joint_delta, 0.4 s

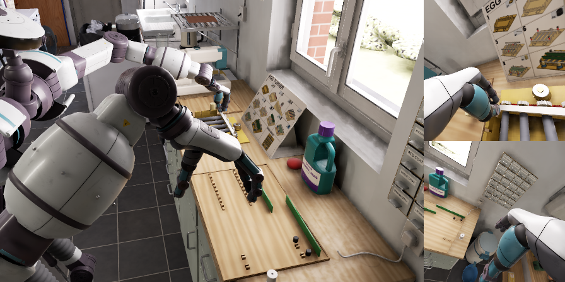R joints 97 72 -46 112 78 -94 34, 621 -423 479, 0 0 -100, 100 0 0, 119, tips 21 -14 152, 30 130 154, 6 130 155. L joints 111 73 -115 76 62 -47 62, 722 756 81, -1 1 -100, -74 -67 0, 6, tips 22 -46 153, 30 -71 154, 5 -73 154. Torso joints 523. Base. Camera 587 -962 922, 4 85 -52, 100 -4 1

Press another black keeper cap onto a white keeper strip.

R500499500500499499500500t500500500i500500500m500500500 L488496500494498511506494t500488496i500507497m501507497 B500500500
